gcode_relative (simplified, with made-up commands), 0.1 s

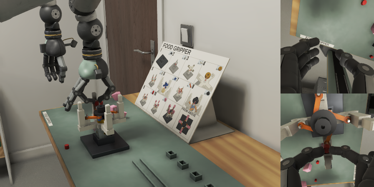R 429 44 140, 0 0 -100, -100 5 0, 7, tips 0 -14 129, 23 95 135, 0 11 130, -23 93 137. L 361 294 177, -1 0 -100, 27 -96 0, 33, tips 0 26 145, 23 -24 147, 0 -24 147, -23 -24 147. Base. Camera 172 -856 479, 40 86 -32, 90 -43 -4

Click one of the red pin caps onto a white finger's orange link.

T1 G91 G1 X-0.4 Y-0.6 Z-1.6 A0.0 B0.0 C0.0 S0.0
T2 G91 G1 X0.0 Y0.0 Z0.0 A0.0 B0.0 C0.0 S32.8
